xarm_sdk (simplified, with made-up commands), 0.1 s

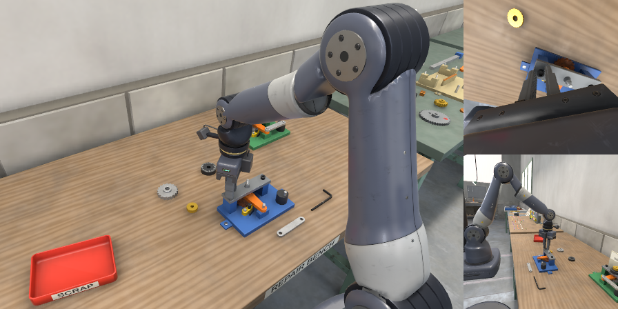R 484 -21 82, -1 0 -100, 62 -79 0, 18. Base. Camera 14 365 641, 63 -51 -59, -60 -80 5
arm.set_servo_cartesian([484.3, -20.9, 81.6, -179.9, 0.3, 38.1])
arm.set_gripper_position(141)
base.move(0.0, 0.0, 0.0)

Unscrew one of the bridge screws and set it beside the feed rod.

arm.set_servo_cartesian([484.5, -21.5, 81.1, -179.9, 0.4, 14.1])
arm.set_gripper_position(2)
base.move(0.0, -0.1, 0.0)
